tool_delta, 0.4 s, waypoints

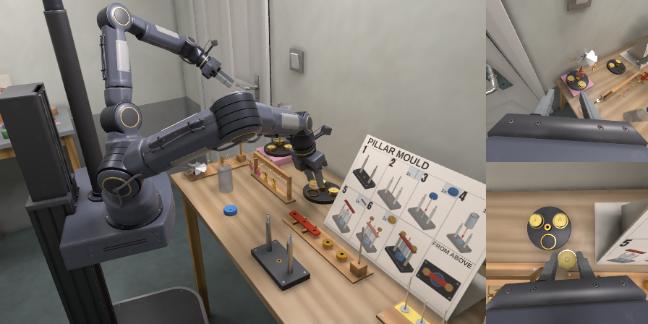R 196 592 1026, 29 94 18, 54 -1 -84, 36. L -77 391 1522, 74 66 -10, -14 0 -99, 50. Camera 699, -3 45 89, 100 6 0

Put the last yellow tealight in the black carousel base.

R494441545491500525497 L500499500500500500500
